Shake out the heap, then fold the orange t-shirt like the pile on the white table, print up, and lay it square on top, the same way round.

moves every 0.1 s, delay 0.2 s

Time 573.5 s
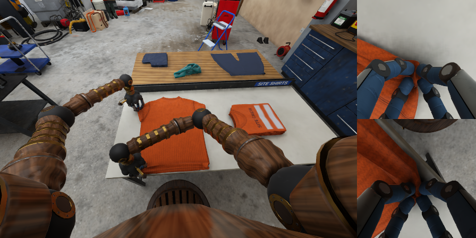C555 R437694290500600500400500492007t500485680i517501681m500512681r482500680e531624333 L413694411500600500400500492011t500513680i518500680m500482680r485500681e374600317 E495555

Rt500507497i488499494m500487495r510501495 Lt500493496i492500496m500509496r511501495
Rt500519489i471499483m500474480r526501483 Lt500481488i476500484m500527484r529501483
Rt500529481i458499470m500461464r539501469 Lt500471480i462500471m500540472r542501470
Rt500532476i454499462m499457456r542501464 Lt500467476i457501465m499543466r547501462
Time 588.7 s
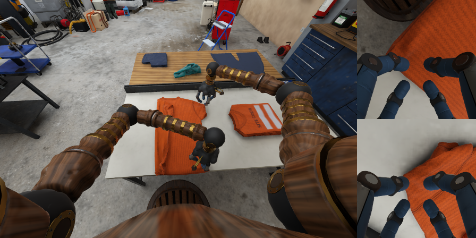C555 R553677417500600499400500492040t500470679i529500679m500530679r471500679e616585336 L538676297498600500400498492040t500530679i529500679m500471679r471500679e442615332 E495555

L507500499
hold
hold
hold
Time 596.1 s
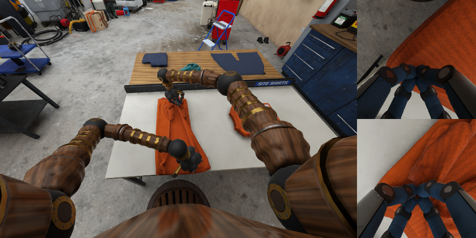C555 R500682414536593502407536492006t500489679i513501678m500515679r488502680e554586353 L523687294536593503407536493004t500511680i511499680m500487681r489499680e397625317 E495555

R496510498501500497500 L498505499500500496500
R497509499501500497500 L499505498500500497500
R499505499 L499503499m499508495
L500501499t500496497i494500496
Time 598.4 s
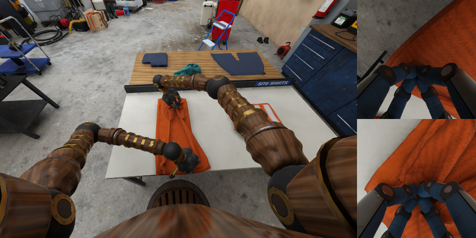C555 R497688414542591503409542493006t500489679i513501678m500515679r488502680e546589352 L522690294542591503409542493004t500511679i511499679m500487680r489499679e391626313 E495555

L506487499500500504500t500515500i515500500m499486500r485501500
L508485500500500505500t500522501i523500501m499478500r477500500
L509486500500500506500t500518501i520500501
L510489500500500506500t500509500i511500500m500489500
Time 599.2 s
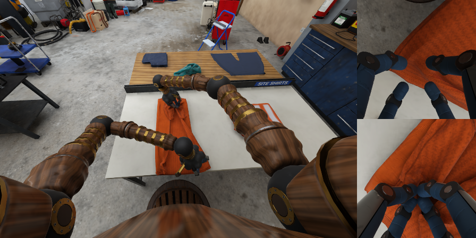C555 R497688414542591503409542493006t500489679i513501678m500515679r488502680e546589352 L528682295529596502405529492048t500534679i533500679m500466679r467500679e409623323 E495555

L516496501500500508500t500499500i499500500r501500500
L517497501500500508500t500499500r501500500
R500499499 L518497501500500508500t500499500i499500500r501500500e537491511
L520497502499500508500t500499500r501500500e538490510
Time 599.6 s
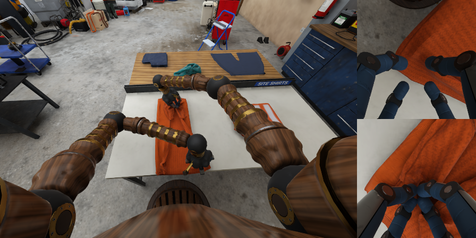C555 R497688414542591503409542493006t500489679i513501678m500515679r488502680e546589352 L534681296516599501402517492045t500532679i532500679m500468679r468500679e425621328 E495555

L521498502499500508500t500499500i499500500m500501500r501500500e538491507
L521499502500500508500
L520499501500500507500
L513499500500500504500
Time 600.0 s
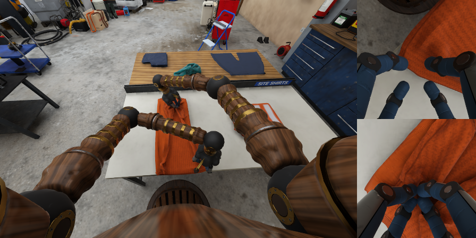C555 R496688414542591503409542493006t500489679i513501678m500515679r488502680e545589352 L542680297504600500400504492043t500531679i531500679m500469679r469500679e443617331 E495555

hold
hold
hold
L499499499500500500500
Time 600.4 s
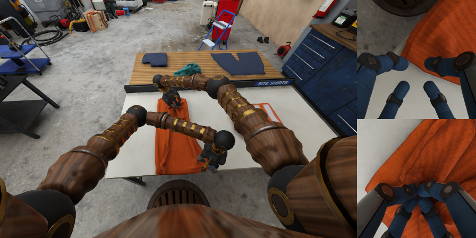C555 R496688414542591503409542493006t500489679i513501678m500515679r488501680e545589352 L545680297500600500400500492043t500531679i531500679m500469679r469500679e448616331 E495555

hold
hold
hold
hold
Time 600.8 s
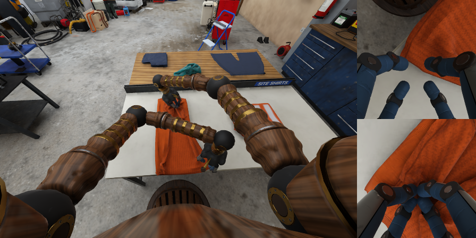C555 R496688414542591503409542493006t500489679i513501678m500515679r488501680e545589352 L545680297500600500400500492043t500531679i531500679m500469679r469500679e448616331 E495555

L500502499
L500511499
L500520499
L500523499
L500521499
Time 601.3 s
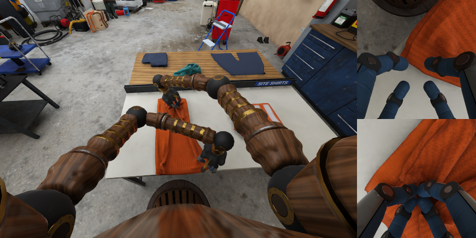C555 R496688414542591503409542493006t500489679i513501678m500515679r488501680e545589352 L545685297500600500400500492042t500531679i531500679m500469679r469500679e448618330 E495555

L500518500
L500515500e497503498
L500510499
L500505499
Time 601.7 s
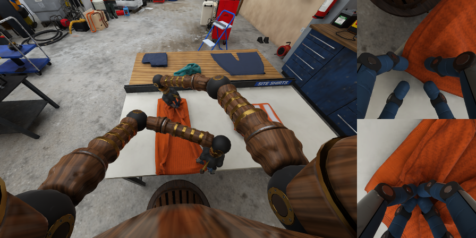C555 R496688414542591503409542493006t500489679i513501678m500515679r488501680e545589352 L546693297500600500400500492042t500531679i531500679m500469679r469500679e447621328 E495555

L500502499
Lt500497500i498500500m500503500r503500500
Lt500495500i496500500m500505500r505500500
Li496500500m500506500
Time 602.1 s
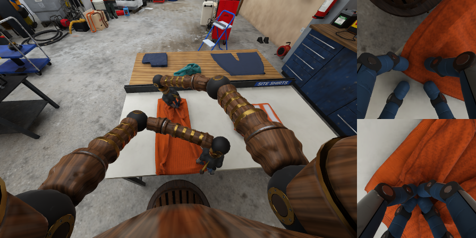C555 R497688414542591503409542493006t500489679i513501678m500515679r488501680e545589352 L546694297500600500400500492041t500530679i530500679m500469679r470500679e448622328 E495555

Lt500496500i496500500m500506499r505500500
Lt500496500i496500500m500506499r505500500
Lt500496500i496500500m500505500r505500500
Lt500496500i496500500m500504500r505500500
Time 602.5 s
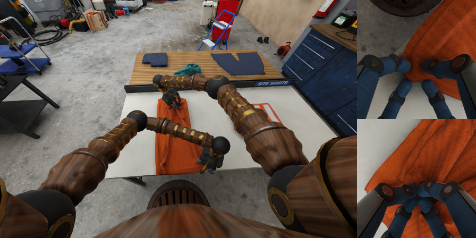C555 R496688414542591503409542493006t500489679i513501678m500515679r488501680e545589352 L546694297500600500400500492029t500524678i526500678m500476679r475500679e448622328 E495555

Lt500496500i496500500m500505500r505500500
Lt500496500i496500500m500505500r505500500
Lt500496500i496500500m500505500r505500500
Lt500496500i496500500m500505500r505500500
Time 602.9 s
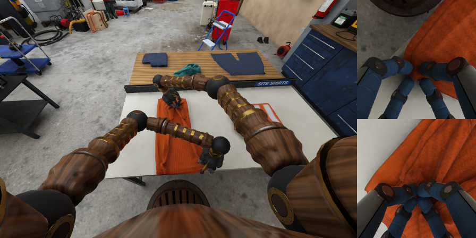C555 R496688414542591503409542493006t500489679i513501678m500515679r488501680e545589352 L546694297500600500400500492017t500519678i521500679m500482679r481500679e448622328 E495555

Lt500496500i496500500m500506500r505500500
Lt500496500i495500500m500506499r506500499
L499502499t500495500i495500500m500507499r506500499
Lt500495500i494500500m500507499r501500499
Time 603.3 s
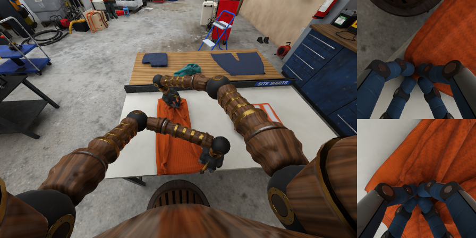C555 R497688414542591503409542493006t500489679i513501678m500515679r488501680e545589352 L546694298500600500400500492008t500515679i517500679m500487680r485500680e448622328 E495555

Lt500500499i494501499m500507500
Li493501499m501509500
Lt500497499i496500498m501509499r504501499
Lt500485493i480499488m501519486r520499489
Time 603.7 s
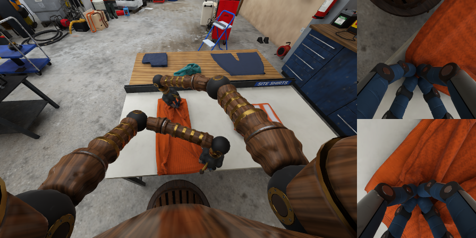C555 R496688414542591503409542493006t500489679i513501678m500514679r488501680e545589352 L546694298500600500400500492003t500515679i514501681m499492682r484501680e447622328 E495555

Lt500473484i466499474m501533470r535499476
Lt500467476i457499463m501543457r543500464
Lt500469477m501544459
Lt500470478i459501465m501545460r542503466
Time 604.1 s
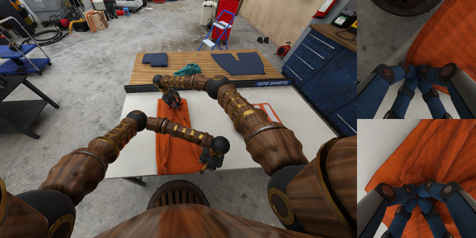C555 R496688414542591503409542493006t500489679i513501678m500514679r488501680e545589352 L546694298500600500400500492000t500511679i511499679m499491681r487497679e447622328 E495555

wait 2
R500499499 L498499499500500498500
L497496499501500495500
L496493499501500494500
L495491498500500494500
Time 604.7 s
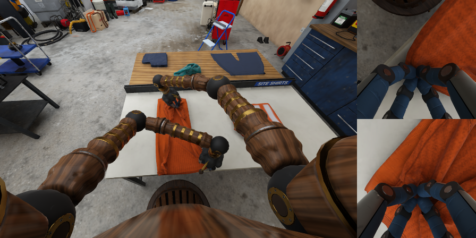C555 R496688414542591503409542493006t500489679i513501678m500514679r488501680e545589352 L545694298504600500400504492000t500511678i511498678m499491681r487497679e444622328 E495555

L493489498500500493500
L492489498501500493500
L490489498501500494500
L489489497500500494500
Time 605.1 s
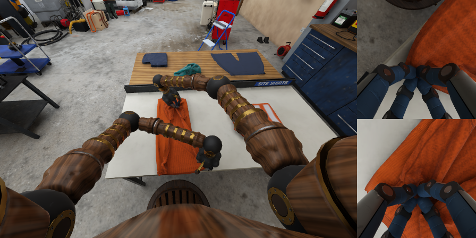C555 R497688414542591503409542493006t500489679i513501678m500514679r488501680e546589352 L543689297514599501401514492000t500511678i511498678m499491681r487497678e435623328 E495555

L487489497500500494500
L485491497501500494500e471498497
L484493497501500494500
L484494498500500494500
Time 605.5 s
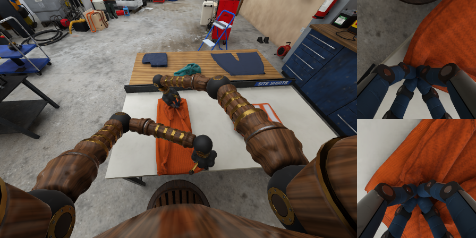C555 R497688414542591503409542493006t500489679i513501678m500514679r488501680e546589352 L538685296523597502403523492000t500511678i511498678m499491681r487497678e424623327 E495555

L484495497500500494500
L484497497500500494500
L485500497500500494500
L485502498500500494500
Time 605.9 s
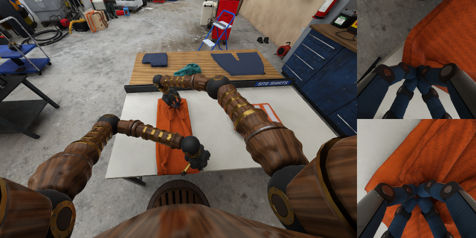C555 R497688414542591503409542493006t500489679i513501678m500514679r488501680e546589352 L531683296532595502406532492000t500511678i511498678m499491681r487497678e410624323 E495555

L486504498501500494500
L488505498501500494500
L491507498500500494500
L492507498500500494500
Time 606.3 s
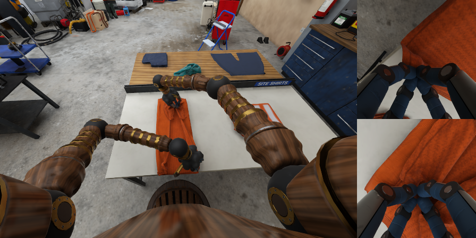C555 R497688414542591503409542493006t500489679i513501678m500514679r488501680e546589352 L526684295540592503409540493000t500511678i511498678m499491681r487497678e399625318 E495555

L493507498501500494500
L495507498501500494500
L497507499500500494500
L498506499500500494500
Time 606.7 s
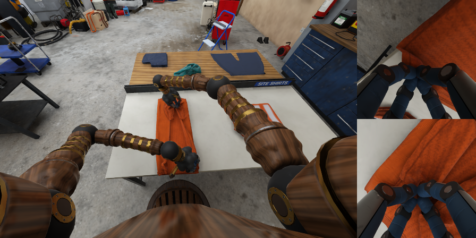C555 R497688414542591503409542493006t500489679i513501678m500514679r488501680e546589352 L523687295549587504413550493000t500511678i511498678m499491681r487497678e386627309 E495555

L499503499
L500501499
hold
hold
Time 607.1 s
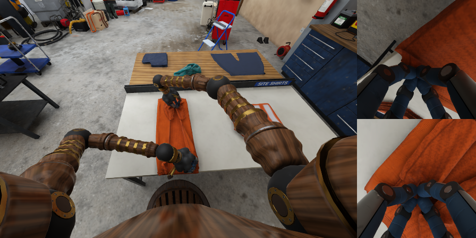C555 R497688414542591503409542493006t500489679i513501678m500514679r488501680e546589352 L522689295554584504416554493000t500511678i511498678m499491681r487497678e382627306 E495555

hold
hold
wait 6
R501499496 L501500495
R501500492 L501501492
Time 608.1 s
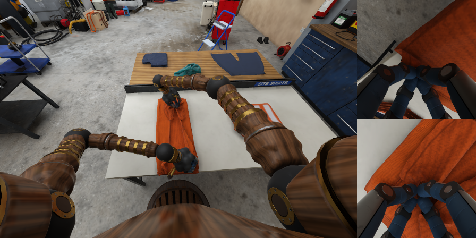C555 R497688414542591503409542493006t500489679i513501678m500514679r488501680e546589352 L522689295554584504416554493000t500511678i511498678m499491681r487497678e382627306 E495555

R502500490 L500501490
R502500491 L500501490
R501500491 L500501490
R501500491 L500501490
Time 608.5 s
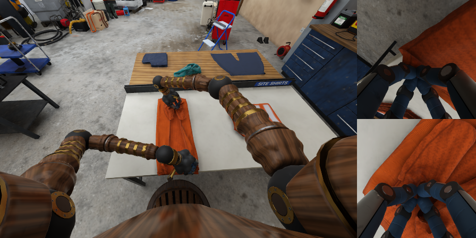C555 R497689411542591504409542493006t500489679i513501678m500514679r488501680e548589352 L522689292554584504416554493000t500511678i511498678m499491681r487497678e382628305 E495555

R502500491 L501501490
R502500491 L501501490
R501500491 L501501490
R501500491 L500501490
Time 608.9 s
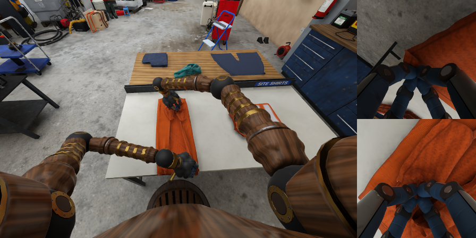C555 R497689407542591504409542493006t500489679i513501678m500514679r488501680e551589352 L522690288554584504416554493000t500511678i511498678m499491681r487497678e382631303 E495555

R501500491 L500501490
R502500492 L500501491
R501499495 L501501494
hold
